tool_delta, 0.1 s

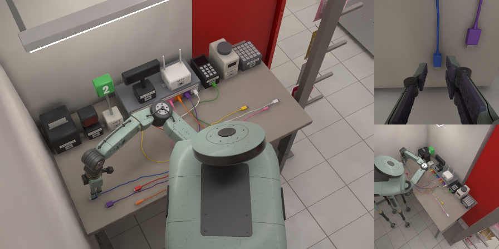R -425 1707 753, -17 98 -9, 45 0 -89, 31. Base. Camera 1771, -1 84 54, 100 1 0

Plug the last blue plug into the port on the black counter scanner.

R504500517500500500496 B500500500
